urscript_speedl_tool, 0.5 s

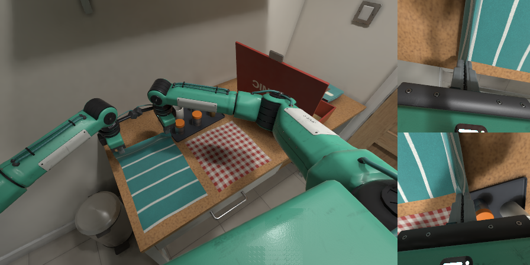R -137 586 533, -5 100 8, -50 -9 86, 2. L -302 587 430, -4 100 7, 50 8 -86, 3. Base. Head -24 48. Camera 680, 0 75 66, 100 0 0

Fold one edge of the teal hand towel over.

speedl(in_tool([-0.001, -0.142, 0.033, -0.54, 0.00, 0.00]), a=5) # right
rq_move(249) # right
speedl(in_tool([0.001, 0.143, 0.034, 0.54, 0.00, 0.00]), a=5) # left
rq_move(247) # left
set_base([0.000, 0.000, 0.000])
set_head([0.00, 0.00])
